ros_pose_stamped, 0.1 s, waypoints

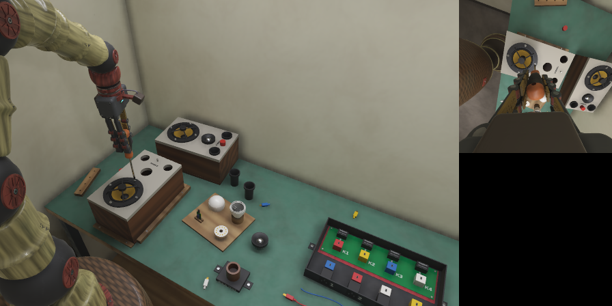R 438 262 300, 2 -2 -100, 90 44 1, 31. Base. Camera -30 -477 954, 61 45 -65, 59 -81 0
pose: {position: {x: 0.4377, y: 0.2621, z: 0.2997}, orientation: {x: 0.529, y: 0.849, z: -0.002, w: 0.013}}
gripper: {position: 0.0306}
base: {forward: 0.0000, left: 0.0000, turn_left: 0.000}

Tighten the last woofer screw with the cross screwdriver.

pose: {position: {x: 0.4374, y: 0.2615, z: 0.3006}, orientation: {x: 0.403, y: 0.915, z: 0.000, w: 0.013}}
gripper: {position: 0.0007}
base: {forward: -0.0001, left: -0.0001, turn_left: 0.000}
